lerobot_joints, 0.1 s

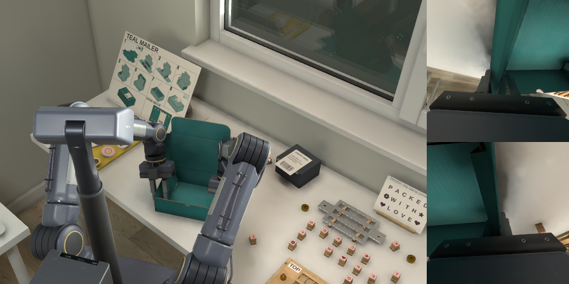R joints -5 50 1 86 -19 71 19, 447 -157 21, -39 -2 -92, 3 -100 1, 9. L joints -6 51 10 86 -10 69 26, 440 61 45, -39 -20 -90, 9 -98 18, 28. Torso joints 404. Base. Camera -648 -436 1343, 72 21 -66, 28 -96 0
{"right_j1.pos": -4.8, "right_j2.pos": 50.2, "right_j3.pos": 1.5, "right_j4.pos": 86.0, "right_j5.pos": -19.0, "right_j6.pos": 71.0, "right_j7.pos": 19.1, "right_grip.pos": 8, "left_j1.pos": -5.7, "left_j2.pos": 50.5, "left_j3.pos": 9.7, "left_j4.pos": 85.9, "left_j5.pos": -9.5, "left_j6.pos": 68.6, "left_j7.pos": 25.9, "left_grip.pos": 26, "t1.pos": 403.9, "forward.pos": 0.0, "left.pos": 0.0, "turn_left.pos": 0.0}

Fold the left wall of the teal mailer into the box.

{"right_j1.pos": -4.5, "right_j2.pos": 51.5, "right_j3.pos": 1.6, "right_j4.pos": 84.7, "right_j5.pos": -18.3, "right_j6.pos": 72.8, "right_j7.pos": 18.7, "right_grip.pos": 7, "left_j1.pos": -10.5, "left_j2.pos": 52.9, "left_j3.pos": 6.6, "left_j4.pos": 83.9, "left_j5.pos": -14.2, "left_j6.pos": 71.8, "left_j7.pos": 28.9, "left_grip.pos": 17, "t1.pos": 403.2, "forward.pos": -0.1, "left.pos": 0.1, "turn_left.pos": 0.0}
